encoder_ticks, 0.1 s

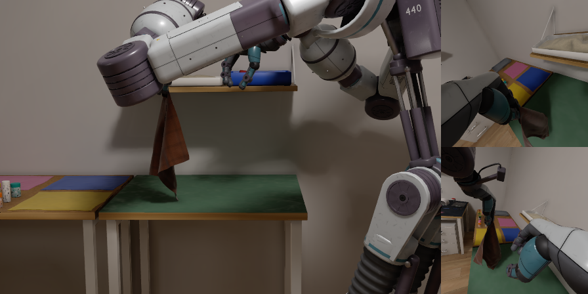R joints 52 36 -44 142 29 -91 69, 522 -2 1125, 14 36 -92, 98 9 19, 36, tips 22 30 153, 30 86 155, 6 86 155. L joints 67 47 -49 123 40 -97 76, 656 173 1112, 5 -14 -99, -95 -31 0, 0, tips 21 -49 154, 30 -63 155, 6 -59 154. Torso joints 540. Base. Camera -784 1398 1202, 69 -71 -14, -72 -70 -1
2644,2459,1546,3662,2379,1018,2830,36,22,30,153,30,86,155,6,86,155,2811,2583,1486,3449,2498,942,2908,0,21,-49,154,30,-63,155,6,-59,154,540,0,0,2048

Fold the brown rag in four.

2640,2459,1545,3661,2375,1017,2839,36,22,30,153,30,85,155,6,86,155,2810,2582,1485,3447,2498,941,2908,0,23,-69,147,29,-48,149,6,-55,152,540,0,0,2048
